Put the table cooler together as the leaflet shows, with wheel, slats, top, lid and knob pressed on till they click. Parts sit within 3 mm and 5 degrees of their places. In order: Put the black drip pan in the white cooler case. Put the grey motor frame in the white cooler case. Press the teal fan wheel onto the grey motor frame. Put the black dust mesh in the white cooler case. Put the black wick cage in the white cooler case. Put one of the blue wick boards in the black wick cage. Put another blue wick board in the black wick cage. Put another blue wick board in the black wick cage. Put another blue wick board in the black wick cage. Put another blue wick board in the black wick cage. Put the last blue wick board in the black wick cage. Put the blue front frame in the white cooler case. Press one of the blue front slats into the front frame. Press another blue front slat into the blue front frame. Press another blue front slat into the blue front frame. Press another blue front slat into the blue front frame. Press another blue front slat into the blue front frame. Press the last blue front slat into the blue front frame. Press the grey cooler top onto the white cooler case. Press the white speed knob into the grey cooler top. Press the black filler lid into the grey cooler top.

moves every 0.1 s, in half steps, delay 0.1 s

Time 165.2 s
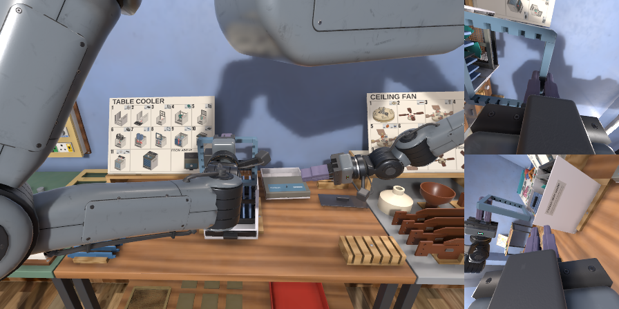C526 R548597413405525518531580551010e657521372 L495566411504500600500400500011e439536297

L500512500
L500516500
L500524500
L500554500
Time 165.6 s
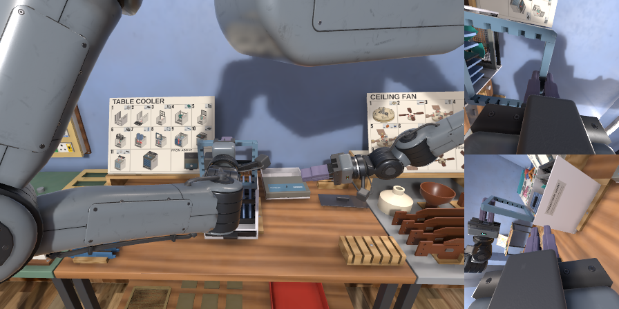C526 R548597413405525518531580551010e657521372 L495570411504500600500400500011e441537297

L502586501
L502598501
L500600500498500499500e539528521
L498600499e541528525
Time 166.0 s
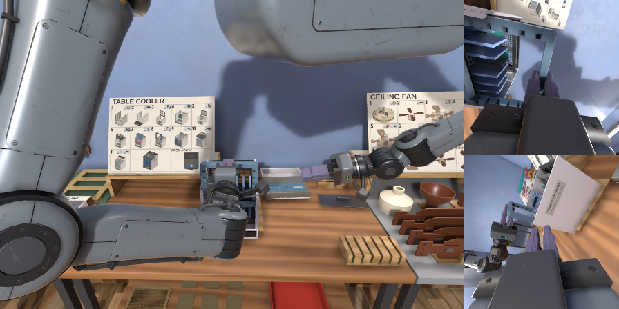C526 R548597413405525518531580551010e657521372 L495590411504500600500400500011e449543301

L500594500
L502566501
L500534500
L500514500
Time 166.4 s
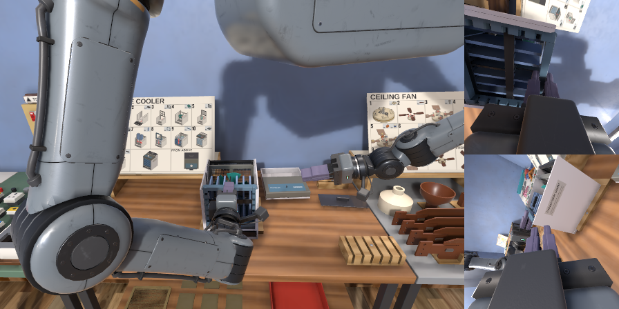C526 R548597413405525518531580551010e657521372 L495605411504500600500400500011e457547305

hold
L500502500
hold
L500502500500500500513
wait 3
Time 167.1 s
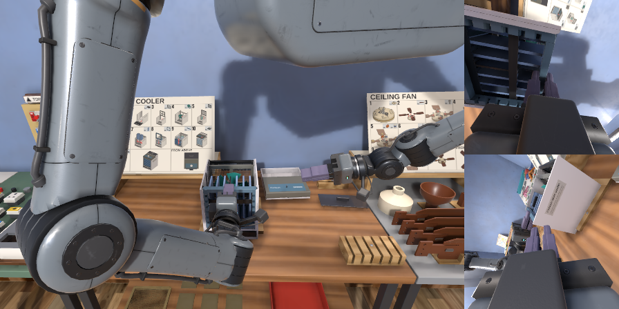C526 R548597413405525518531580551010e657521372 L495605411504500600500400500011e457547305

hold
hold
L499498497
L499500483
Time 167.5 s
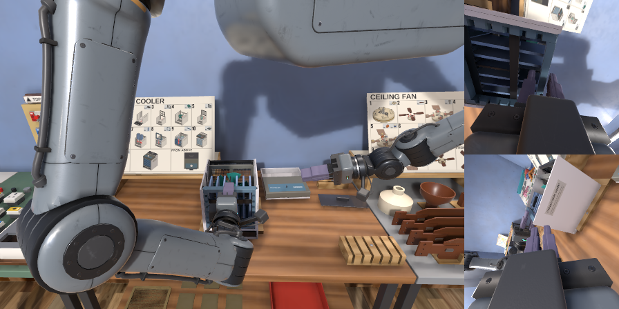C526 R548597413405525518531580551010e657521372 L495605411504500600500400500024e457547305

L494500464497500501491
L475504449486500501500
L453508443474500500500
L435508458468500502500e418452469
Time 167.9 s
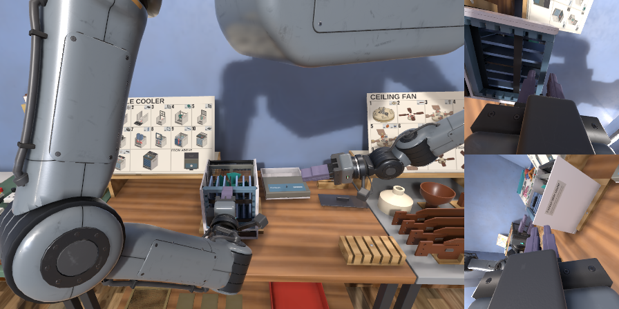C526 R548597413405525518531580551010e657521372 L492606403504508600500400508024e450541297

L427508474466500502500
L418506488463500503500
L412506491461500502500
L407504495464502501500
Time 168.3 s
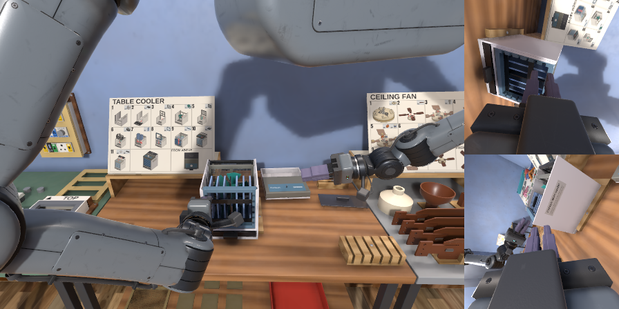C526 R548597413405525518531580551010e657521372 L475607397504534594502406534015e431529294

L404504500464500501500
L403506506464500501500e418434527
L405508510464500501500
L402512518463500503500
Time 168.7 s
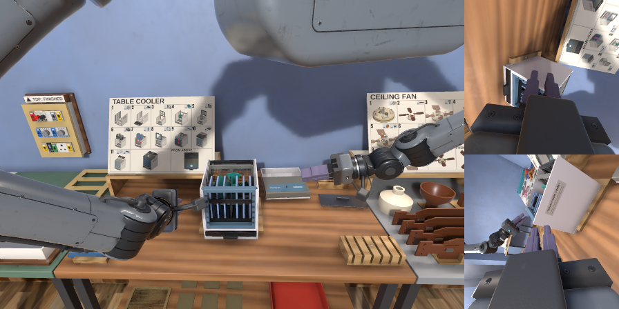C526 R548597413405525518531580551010e657521372 L454609397504559581503419559015e413515299

L408516521461502502500
L406518527462500500500
L405522533463500503500
L407526537463500503500
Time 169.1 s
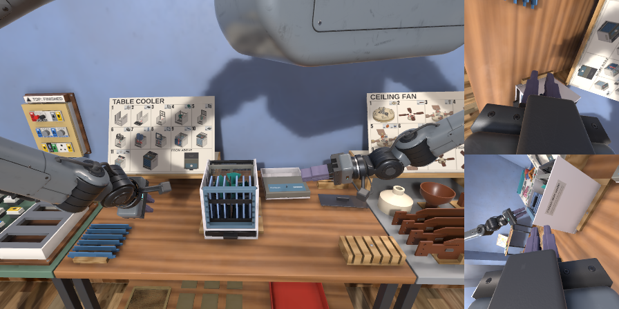C526 R548597413405525518531580551010e657521372 L433612402503579561504438579015e405508308

L408528540462500500500
L409530541462500500500
L411532542461502502500
L416536542461502502500
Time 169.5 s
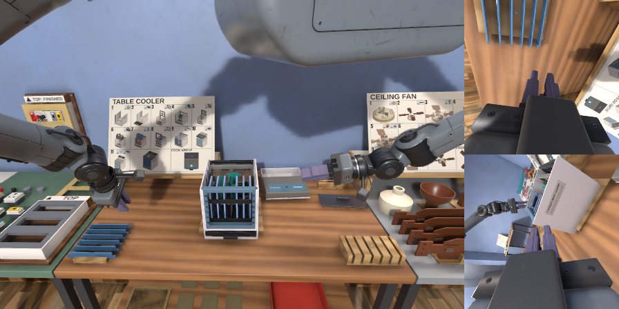C526 R548597413405525518531580551010e657521372 L412619411501593538504462593015e405515324

L421540541461500502500
L439546531464500501500
L458550523467502501500
L477542511474502500500
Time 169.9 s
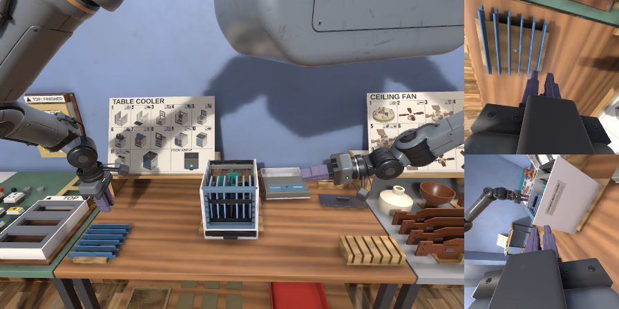C526 R548597413405525518531580551010e657521372 L396628419501599512504488599015e411523351

L490528505483502501500
L497518498489500503500
hold
hold
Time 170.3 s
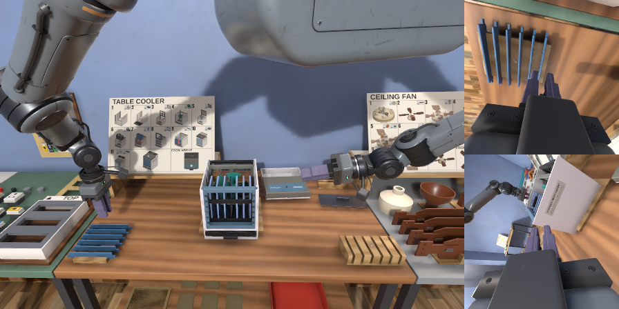C526 R548597413405525518531580551010e657521372 L394633420500600500504500600015e415523361

hold
L502538497
L504572498502500501500
L507564500
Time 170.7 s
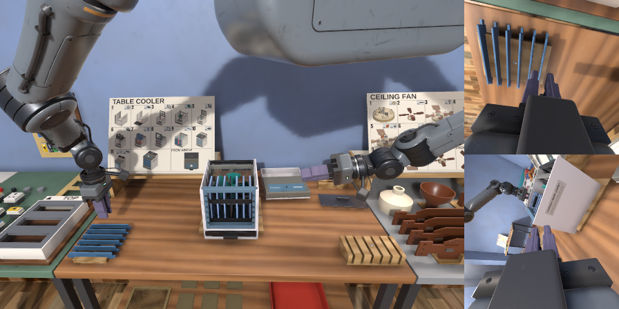C526 R548597413405525518531580551010e657521372 L394638419500600500505500600015e420526366

L502536501
L496514500
hold
hold
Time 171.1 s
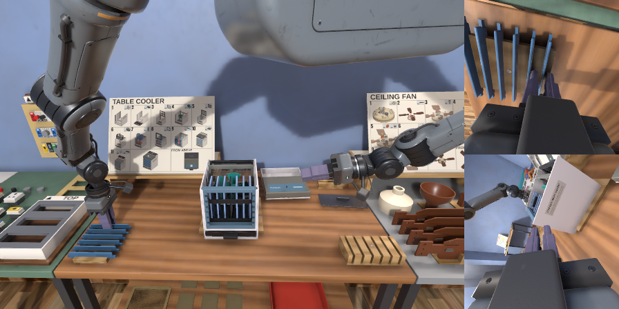C526 R548597413405525518531580551010e657521372 L394645419500600500505500600015e424527371

L499500502500500500485
hold
hold
hold
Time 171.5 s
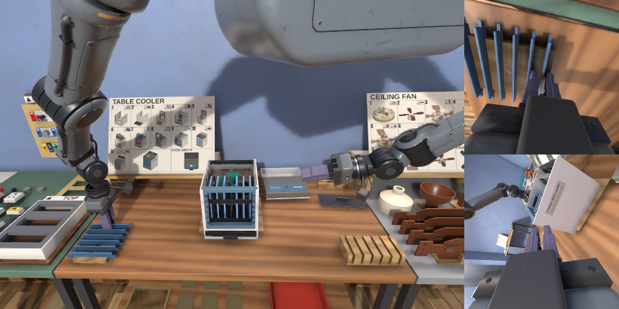C526 R548597413405525518531580551010e657521372 L394645420500600500505500600007e425527372

hold
hold
R500500500501500498490 L500498500
R498500499500500493500 L500484500503500499500
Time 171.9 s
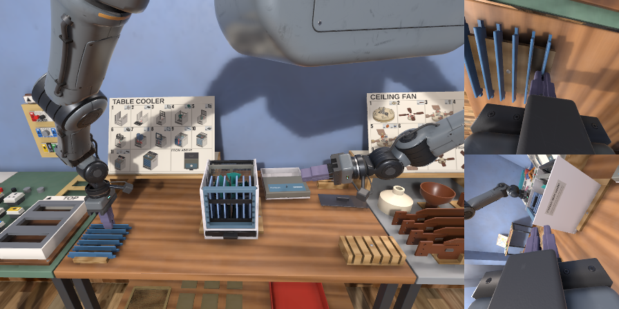C526 R548597413405526518531580551010e657521372 L394645420500600500505500600003e424527372

R497502501501498487500 L504468498504500500500
R491500499503496483500 L516462493510500499500
R487498502503498480500 L530464490517500499500
R486498501502498478500 L536464487520500498500
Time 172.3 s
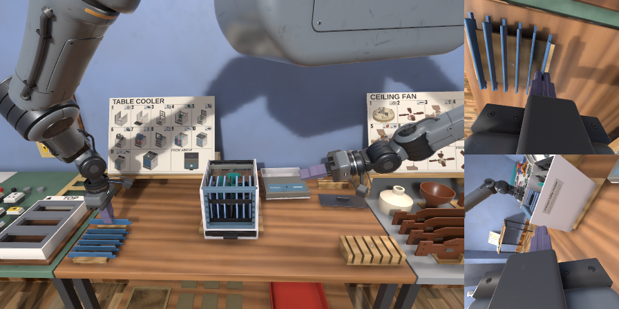C526 R547597413408535517538576553000e658520373 L396639419500600506504494600003e417527359

R477496503503498476500 L544466482525500497500e481502390
R464490509503496472500 L560472478533500497500e489502376
R455488508504496467500 L575478466536502499500e492490375
R449486511506496464500 L583482464537502497500
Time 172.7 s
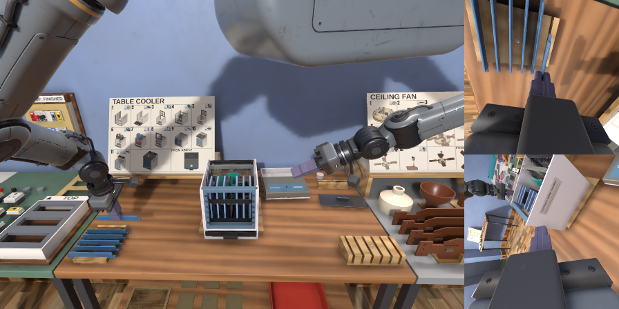C526 R539595415418555516553563556000e657522375 L410631413501596529505471596003e412526328

R443484512504494463500 L585486465537500497500
R441484516504494463500 L585488465539500498500
R443490517504496463500 L586490466539500498500
R443496517504496463500 L585496468539500498500
